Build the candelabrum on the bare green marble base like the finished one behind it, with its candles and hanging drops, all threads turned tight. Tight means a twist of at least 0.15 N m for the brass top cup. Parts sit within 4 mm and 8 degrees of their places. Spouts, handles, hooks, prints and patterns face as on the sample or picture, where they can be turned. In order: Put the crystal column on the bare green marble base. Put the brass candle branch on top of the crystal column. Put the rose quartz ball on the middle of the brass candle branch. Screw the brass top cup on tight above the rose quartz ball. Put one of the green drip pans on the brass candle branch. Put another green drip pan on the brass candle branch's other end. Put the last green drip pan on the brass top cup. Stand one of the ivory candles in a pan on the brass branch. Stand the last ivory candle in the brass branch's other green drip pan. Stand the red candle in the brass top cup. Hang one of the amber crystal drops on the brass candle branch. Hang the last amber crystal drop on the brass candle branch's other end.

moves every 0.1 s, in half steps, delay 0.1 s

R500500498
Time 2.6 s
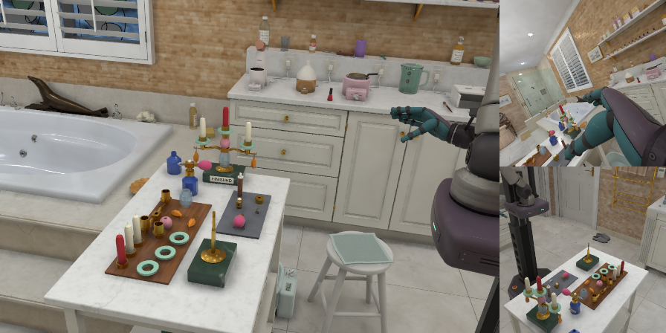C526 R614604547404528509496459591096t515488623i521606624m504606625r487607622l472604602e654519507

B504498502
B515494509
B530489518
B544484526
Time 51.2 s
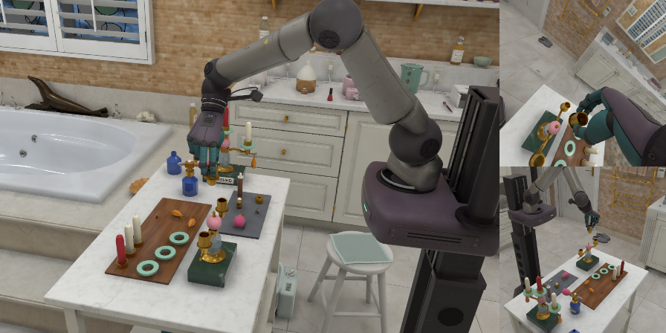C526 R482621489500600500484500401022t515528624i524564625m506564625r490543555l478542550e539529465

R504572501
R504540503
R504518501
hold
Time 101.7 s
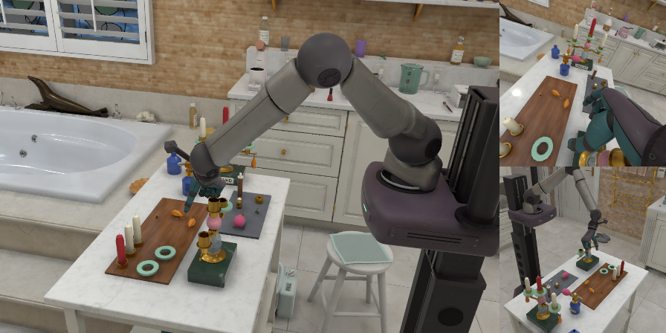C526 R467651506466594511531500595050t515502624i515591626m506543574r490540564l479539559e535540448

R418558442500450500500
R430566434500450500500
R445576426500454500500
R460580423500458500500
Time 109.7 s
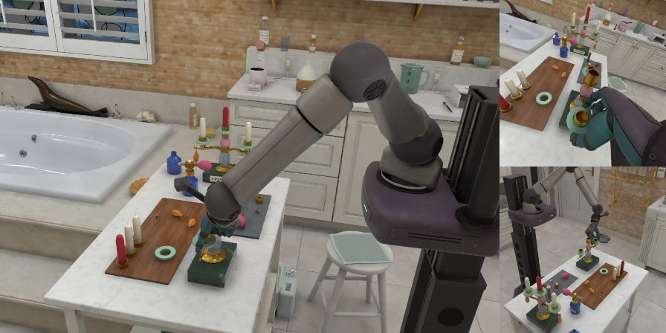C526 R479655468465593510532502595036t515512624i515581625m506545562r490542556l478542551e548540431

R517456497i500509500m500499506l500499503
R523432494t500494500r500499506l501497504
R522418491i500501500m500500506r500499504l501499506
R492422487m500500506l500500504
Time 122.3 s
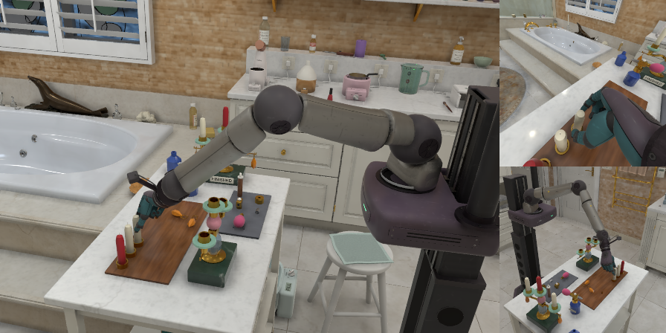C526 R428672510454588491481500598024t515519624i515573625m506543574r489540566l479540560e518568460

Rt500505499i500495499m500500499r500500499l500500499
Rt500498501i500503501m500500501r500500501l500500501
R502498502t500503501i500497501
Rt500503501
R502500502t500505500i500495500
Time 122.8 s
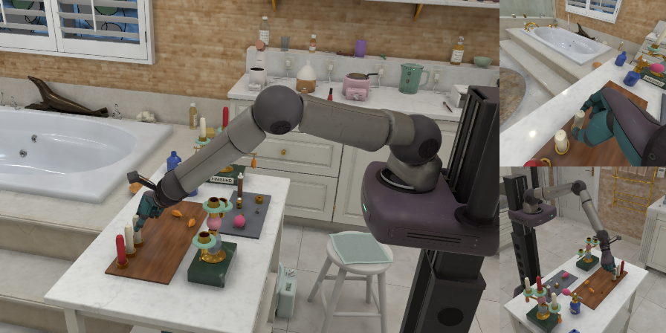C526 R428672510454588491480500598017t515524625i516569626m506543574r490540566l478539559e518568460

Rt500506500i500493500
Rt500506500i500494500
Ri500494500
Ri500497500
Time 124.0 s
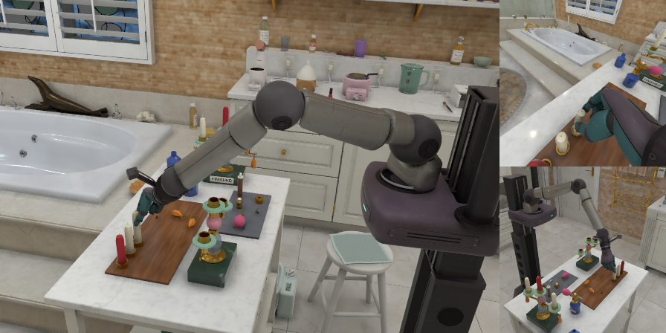C526 R428668510454588491480500598004t515534624i515563626m506544569r490540561l479539555e518565460

R528398504500474500500
R544388503500464500500t505540478m500500497r500501498l500501498
R556388505500456500500
R564398504498454500500
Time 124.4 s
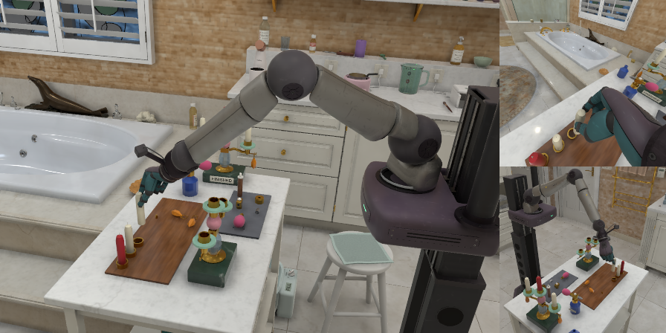C526 R432652510456588484465499594004t515534624i515563626m506544565r491540558l479540553e524550462

R568408505498452500500m500501498r499501498l500501499
R574418506500452500500
R578428504500452500500e574412581
R585438501500452500500r500502499l500501499e576422581
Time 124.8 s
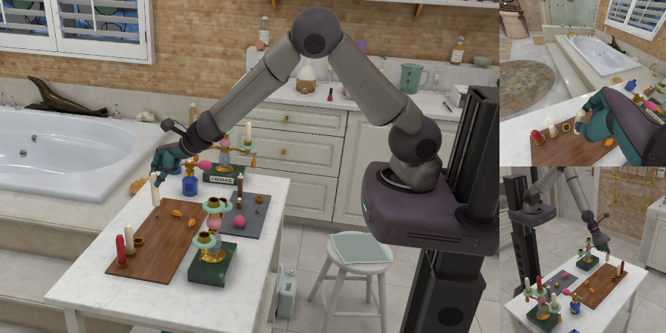C526 R444637510462588473441499581005t515534624i515563626m506545563r490541556l478541552e535531473

R591448502500452500500e577432577
R597456501500452500500e574442567
R605466503498452500500e569454552
R613476502498454498500e563462538
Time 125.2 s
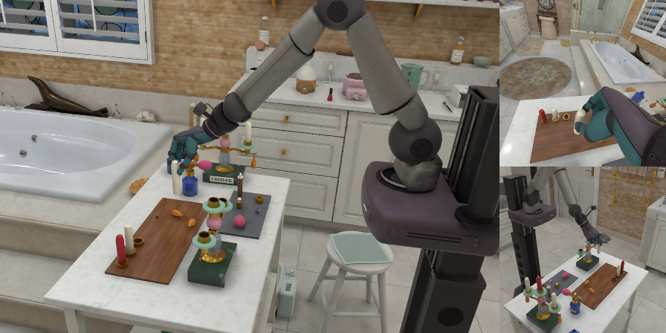C526 R459628510471589464421499562005t515534624i515563626m506545563r490543556l478542551e548519485

R621486503498454498500
R619494503500458498500
R609502501500466500500
R585512501498476500500
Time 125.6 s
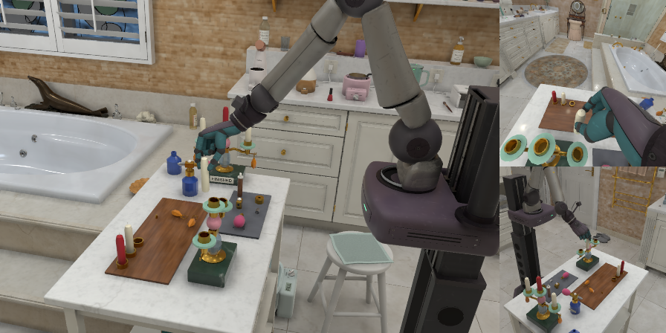C526 R478625510481589458408499539005t515534624i515563626m506545563r490543556l478542551e558513490

R555524501
R528526502
R512520502
hold
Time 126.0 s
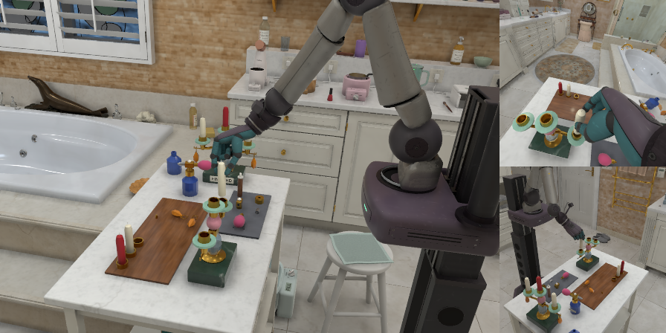C526 R487629510485588456405500532005t515534624i515563626m506545563r490543556l478542551e560512493

hold
hold
hold
R504504501499500504500
R506510501499500506500
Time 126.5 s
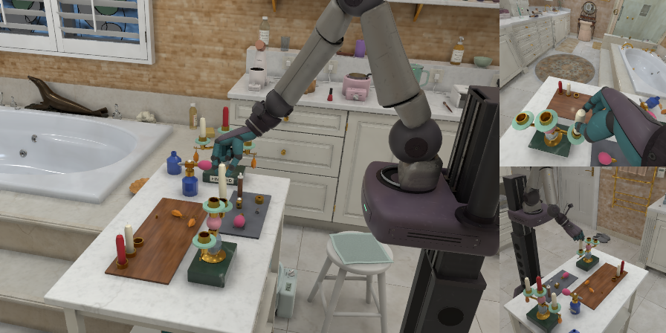C526 R488629510485588456405500532005t515534624i515563626m506545563r490543556l478542551e559513493

R508516501
R506518501
R504520501
R502518500
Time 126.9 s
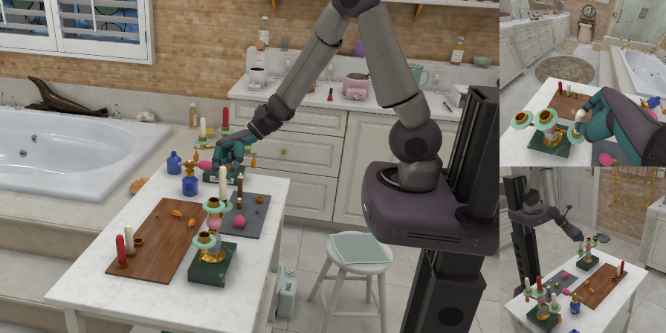C526 R488632510483588455405498532005t515534624i515563626m506545563r490543556l478542551e557514494

hold
hold
hold
R502516500
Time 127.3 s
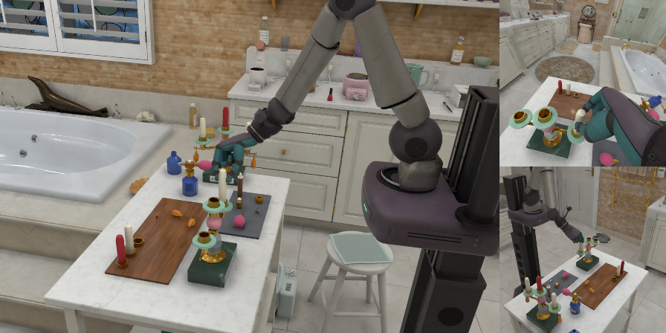C526 R488634510483588455405497532005t515534624i515563626m506545563r490543556l478542551e555515495

R504528501
R504534501
R504534501
R504532499
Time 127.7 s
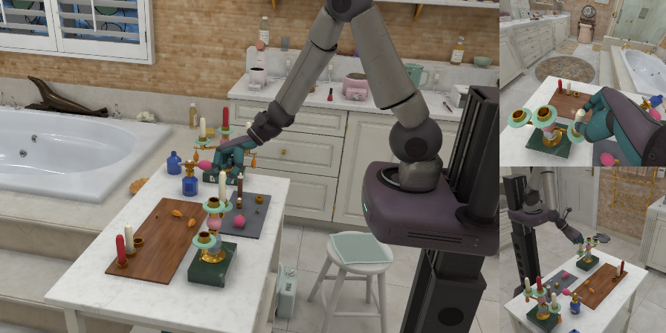C526 R488636510482588455405497532005t515534624i515563626m506545563r490543556l478542551e553517496

R502528500
R504522501t506539479i510454472
hold
R504512499
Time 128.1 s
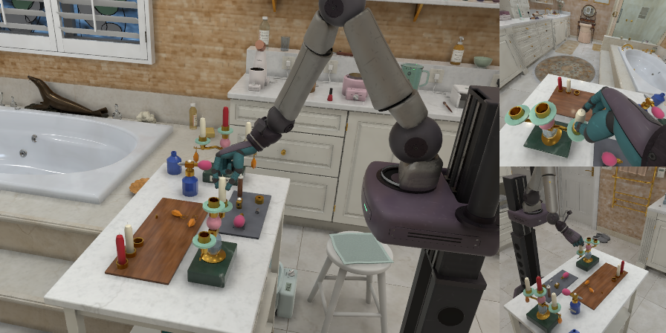C526 R488640510482588455405497532005t515534624i515563626m506545563r490543556l478542551e550519497

hold
hold
R502502498
R502494498
R502494498
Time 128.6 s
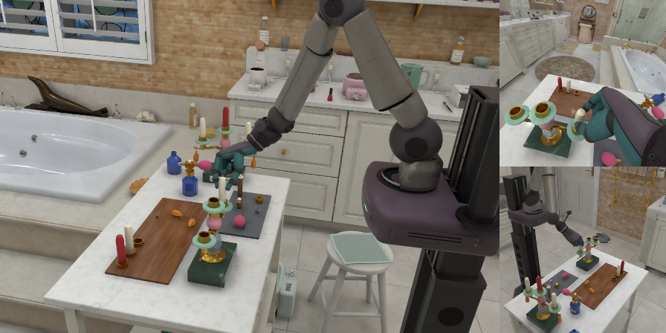C526 R488640510482588455405497532005t516534624i516563626m506545563r490543556l478542551e550519497

hold
R504496501
R504496501
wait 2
Rt502521492i504474490
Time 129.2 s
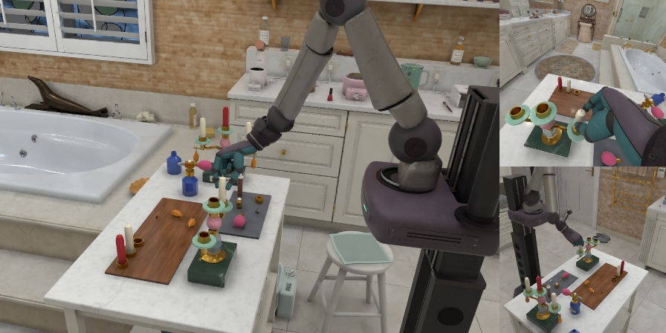C526 R488639510483588455405498532005t515534624i515563626m506545563r490543556l478542551e551518497

R502498500t501500500i500499500
Rt500498500i499503500
R502496500t500496500i494505500
R507482509t501489500i498509499m500499503r500499502l500499501
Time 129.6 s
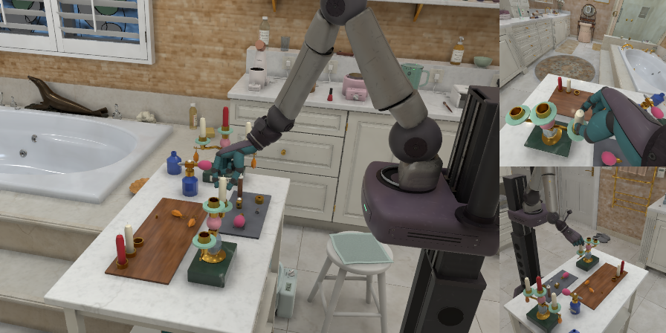C526 R488639510483588455405498532009t514531624i517565626m506545563r490543556l478542551e551518497

R509462520t501487500i498510499m500500506r500497503l501498505
R510444528501502504500t500491500i498505499m500500506r500498506l500499503
R504436527504506511500t500497500m500500506r500499504l501498506
R486442512507512519500m500499505
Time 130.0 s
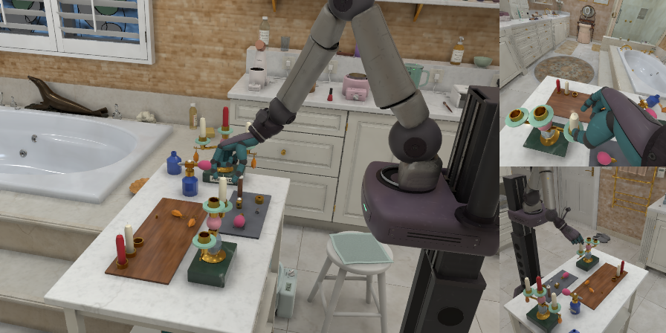C526 R489633513482588456406497533024t515520624i515574625m506544569r490540560l478540554e555516497

R464454496510518526500m500499504r500501504
R446468483513522531500t500501500m500500502l500500502
R435478475517526535500m500500501r500500502
R433490473519530535500m500500501r500500502l500500501e455520442
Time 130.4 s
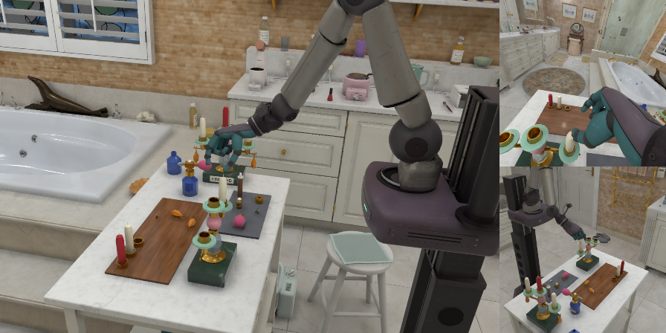C526 R482625513465586464411481541023t515520624i515574625m507543573r490541564l479539559e560512493

R433498473521532534500r500499501e440530430
R431506475521534532500e430542418
R427514474520538528500r500499501
R423526475519542523500
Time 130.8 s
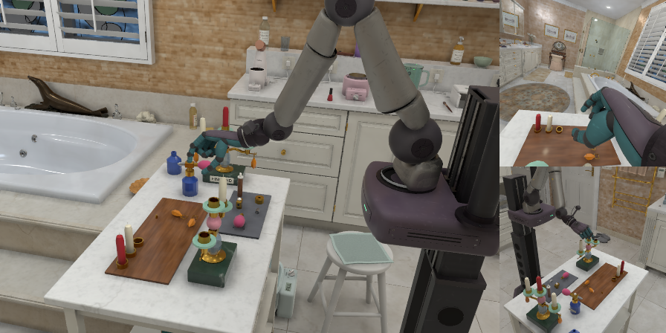C526 R469625509444581482425459552022t515521624i515574625m507543574r490540565l478539559e551516483

R419536473514546516500
R421548473507548505500
R423554473496548497500
R429558478485546490500
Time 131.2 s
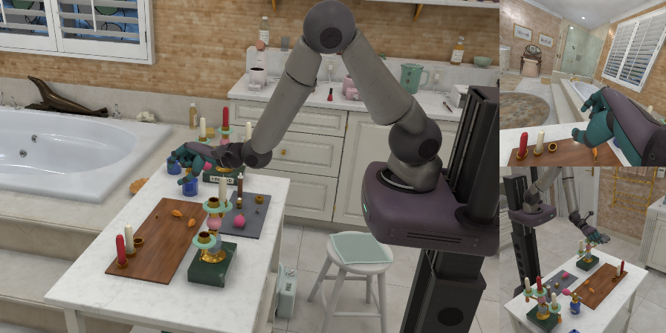C526 R455631506436577503444450566022t515521624i515574625m507543574r490540566l478539559e540528466

R436560482478542486500
R444560485472538485500
R450560486468536485500
R453558488464532484500
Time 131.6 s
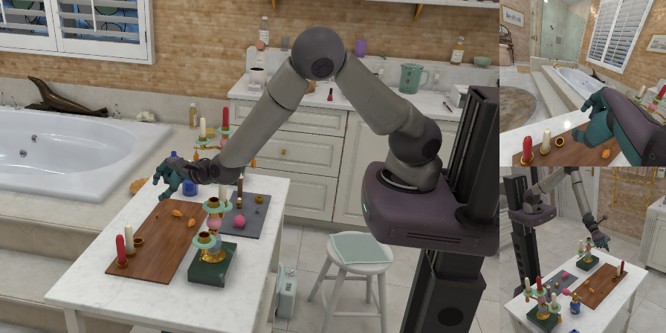C526 R445642503444582508458463583022t515521624i515574625m507543574r490540566l478539559e534538455

R455560491460530485500
R455562491459528487500
R457562493461526490500
R464552494469522491500
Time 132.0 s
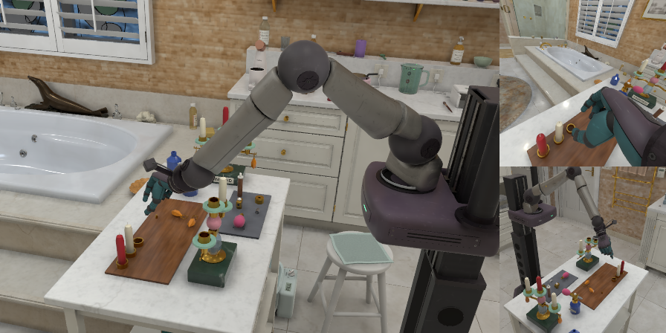C526 R436654500452587497473488596022t515521624i515574625m507543574r490540566l478539559e526546461

R474540496477516492500
R486522498486508496500
R494512499
hold
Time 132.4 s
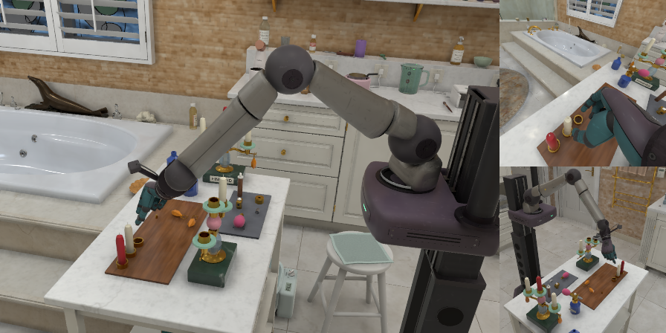C526 R432659499454589491480499598022t515521624i515574625m507543574r490540566l478539559e523549469

hold
hold
R495514503
R486530502498502502500
R476550500
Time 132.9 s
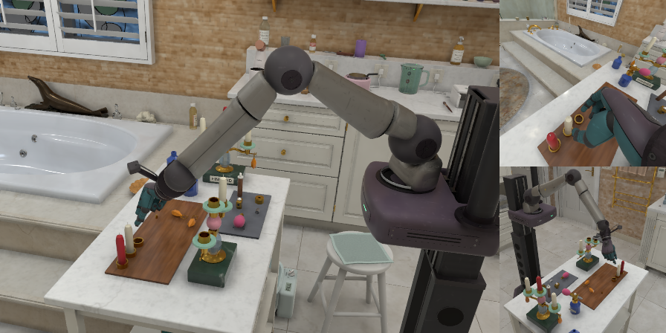C526 R432660499454588491480499598022t515521624i515574625m507543574r490540566l478539559e522550470

R470560497
R474554498
R482540499
R490522500
